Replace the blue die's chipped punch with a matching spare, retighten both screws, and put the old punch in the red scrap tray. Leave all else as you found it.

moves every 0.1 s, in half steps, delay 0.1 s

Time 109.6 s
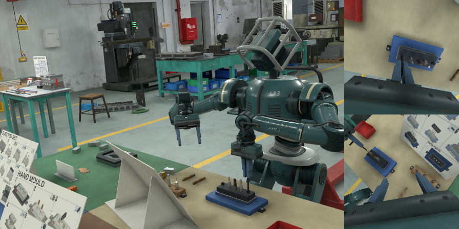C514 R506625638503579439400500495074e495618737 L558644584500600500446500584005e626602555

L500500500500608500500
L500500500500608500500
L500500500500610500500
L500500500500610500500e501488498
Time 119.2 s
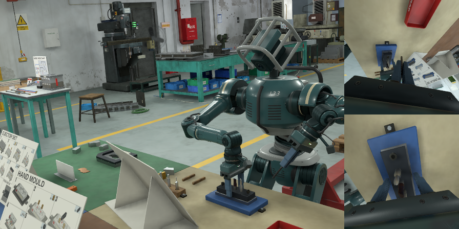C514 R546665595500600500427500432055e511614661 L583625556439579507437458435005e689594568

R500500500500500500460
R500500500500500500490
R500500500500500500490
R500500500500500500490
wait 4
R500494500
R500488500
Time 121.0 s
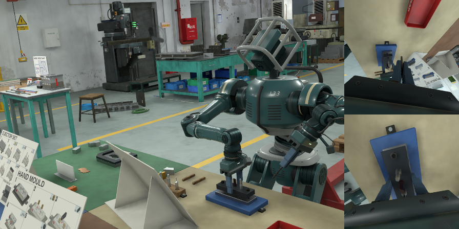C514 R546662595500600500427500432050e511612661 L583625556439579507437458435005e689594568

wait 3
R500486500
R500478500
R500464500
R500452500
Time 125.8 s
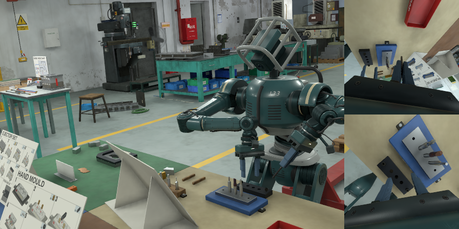C514 R563654610490596474402485484041e506607665 L583625557439579507437457435005e689594568

R471460475457564509490
R472462476456564507500
R469468477455564505491e510476483
R468480476456560504500e508448479
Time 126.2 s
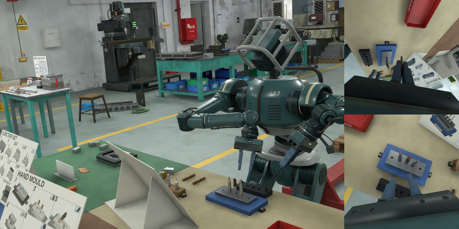C514 R556646605467583454408484537023e507605663 L583625557439579507437457435005e689593568

R469492474458554500496e511444478
R477502479467540497500e513460482
R485506486477526496500e506470490
R492506493488512497500
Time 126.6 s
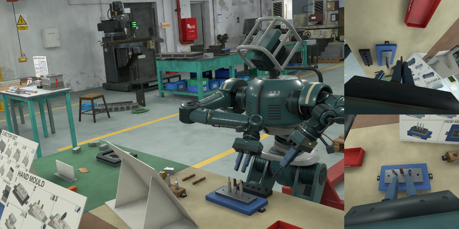C514 R551645601453570447424498565019e509595660 L583625557439579507437458435005e689594568

R497502498
hold
hold
hold
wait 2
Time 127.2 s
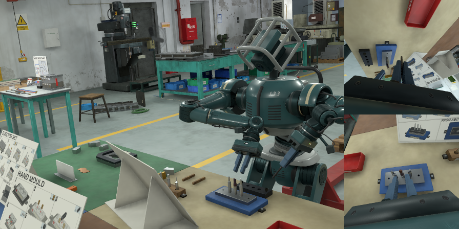C514 R551646600453570446425500566019e509595660 L583625557439579507437457435005e689594568

R496506495
R492512490
R487520483
R485526479
R484526481
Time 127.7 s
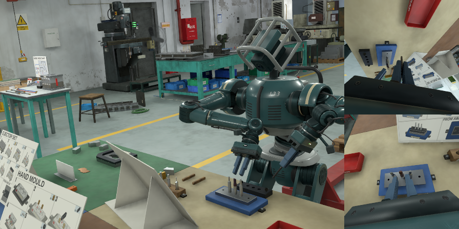C514 R549649598453570446425500566019e509597660 L583625557439579507437457435005e689594568

R484522484
R489514487
R493510491
hold
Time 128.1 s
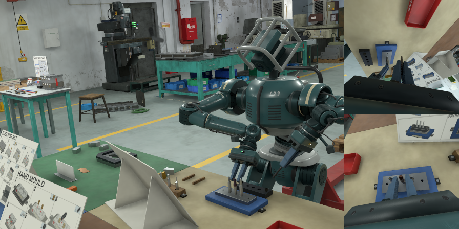C514 R546653594453570446425500566019e509598660 L583625557439579507437458435005e689594568

hold
hold
hold
R500500500500500500480
hold
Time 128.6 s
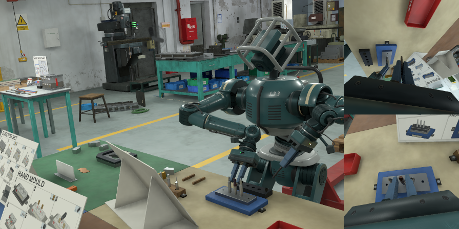C514 R546653594453570446425500566019e509599660 L583625557439579507437457435005e689594568

hold
hold
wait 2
R500496500
R503490502
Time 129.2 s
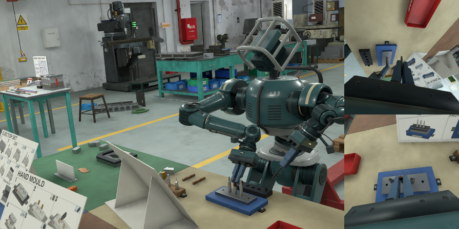C514 R546653594453570446425500566009e508598660 L583625557439579507437457435005e689594568

R511480509
R519472519500498500500
R524466533500492500500
R522470548500484500500
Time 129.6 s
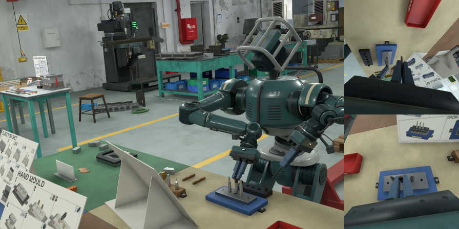C514 R549648597454570445424500565009e508596661 L583625557439579507437458435005e689594568

R503478558500468500500e458472550
R479486562500452500500e431466596
R461494565501440498500e415466645
R454498565499434497500e423472682
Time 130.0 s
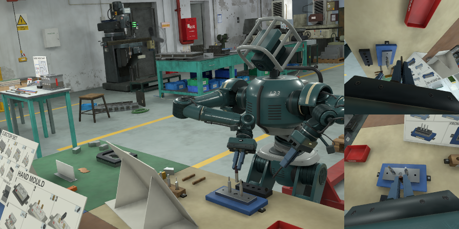C514 R548644610470570435409500541009e495590680 L583625556439579507437458435005e689593568

R450500568498430499500e444466706
R450500568500432500500
R457500560500440500500
R463504550499450497500
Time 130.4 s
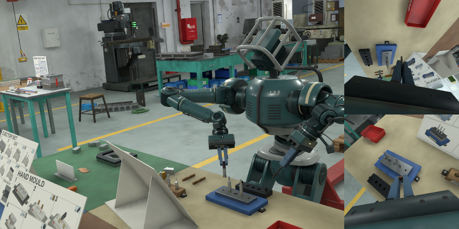C514 R538645622501570429400499498009e487584712 L583625557439579507437457435005e689593568

R467506543498456499500e524434566
R474510531497466501500
R480514521497478501500e513452501
R484520516500484500500e505480499
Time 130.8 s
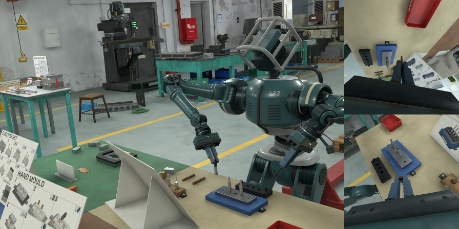C514 R531647632526569433407500464009e492570729 L583625557439579507437457435005e689593568

R484524516501484503500e499506509
R488530516501486503500e496530511 L500500500
R496544511500490500500e489548510
R499550506500494500500e489554503
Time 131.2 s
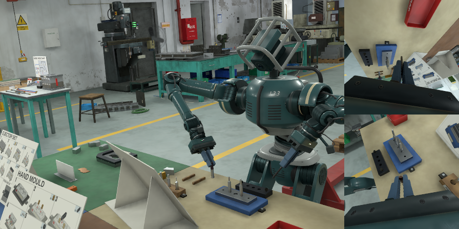C514 R529653636532570436411500455009e491575730 L583625557439579507437457435005e689593568

R498540503
R499526502
R502516501e497518501
R500508500
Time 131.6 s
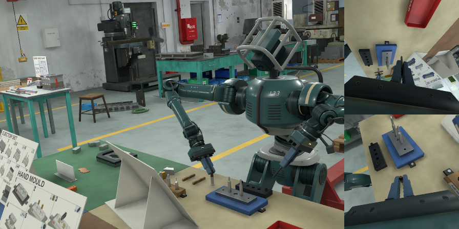C514 R528661636534570437412500453009e490581730 L583625556439579507437458435005e689593568

hold
hold
hold
R500500500498500499512
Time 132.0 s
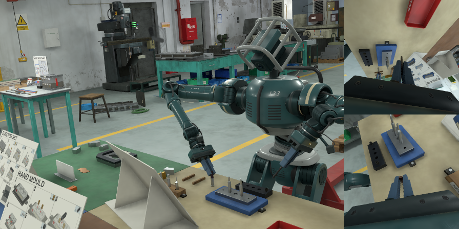C514 R528661636533570437412500453009e490582730 L583625556439579507437457435005e689594568

hold
hold
hold
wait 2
R502490501
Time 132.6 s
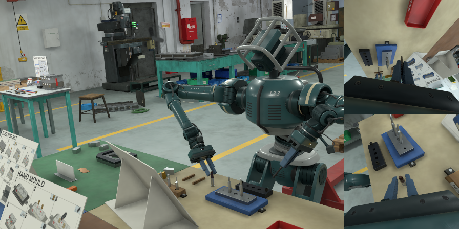C514 R528661636534569436412500453021e490582731 L583625556439579507437457435005e689594568

R499478502e505504519
R492460505500502500500e510514541
R485450510503508499500e515518553
R464454513503524499500e520516561
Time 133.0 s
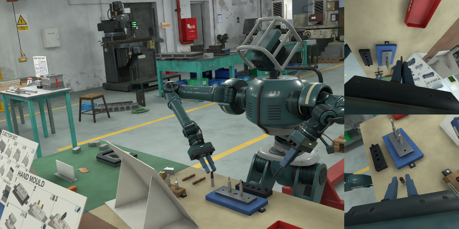C514 R527655637533569436411500454021e492584738 L583625556439579507437458435005e689593568

R441466516502540501500e525524564
R419480519504556500500e525526559
R403492521506568501500e521520543
R398496523506574501500e515512530
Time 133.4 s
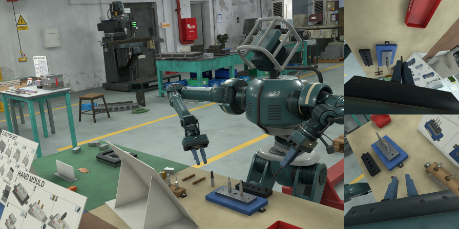C514 R516649640514571431402500480021e495588749 L583625557439579507437458435005e689594568

R396498526504574500500e510508515
R396500526504574500500
R401504522503572502500
R416512512500566504500
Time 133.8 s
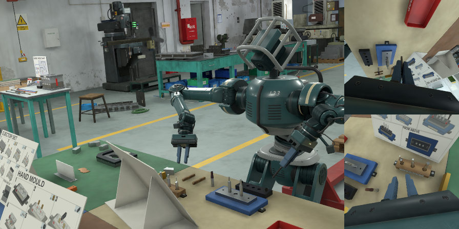C514 R491648646472573438409500540021e497590752 L583625557439579507437457435005e689593568

R432516504495558504500
R455518497493542503500
R475514495493526503500
R490508497
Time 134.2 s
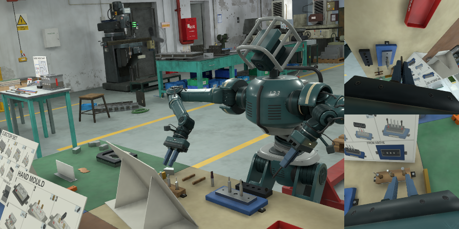C514 R478651646449570450429500571021e493592745 L583625556439579507437458435005e689593568

R498504499500504500500
R500502500
hold
hold
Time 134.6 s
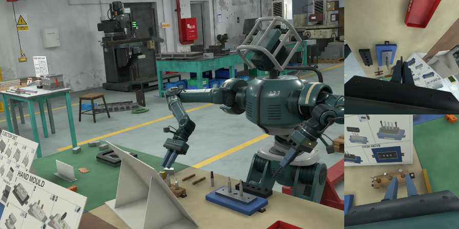C514 R477652646447570451432500573021e493592744 L583625556439579507437458435005e689593568

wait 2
R496504495e499496495
R492510490e496498488
R485518486e493502480
R481524481e491504476
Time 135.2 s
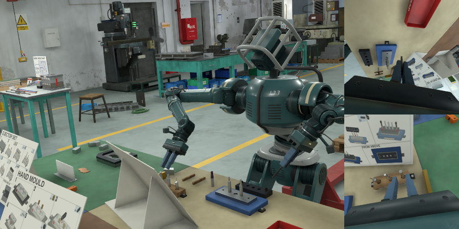C514 R476653645447570451432500573021e492592741 L583625556439579507437458435005e689593568

R481524481e491504476
R483522485
R488514488
R492508493
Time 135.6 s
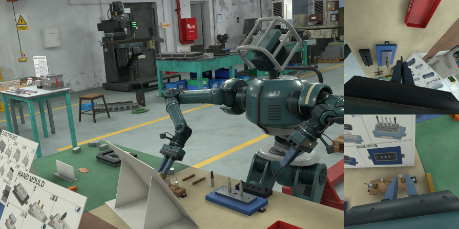C514 R472658642448570451432500573021e491593738 L583625556439579507437457435005e689594568

hold
hold
hold
R500500500500500500478
hold
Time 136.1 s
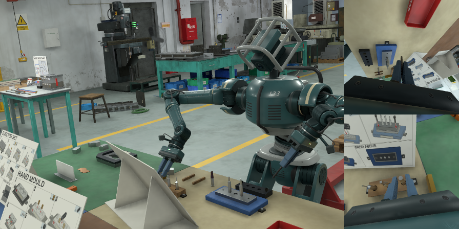C514 R471659641447570451432500573021e491593737 L583625556439579507437457435005e689594568

hold
hold
hold
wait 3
R500494500
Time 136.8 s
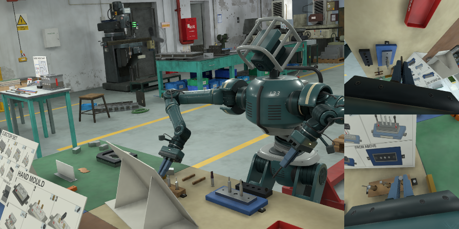C514 R471658641447570451432500573009e491593737 L583625556439579507437458435005e689594568

R500486500
R502470501
R508456502
R522444499
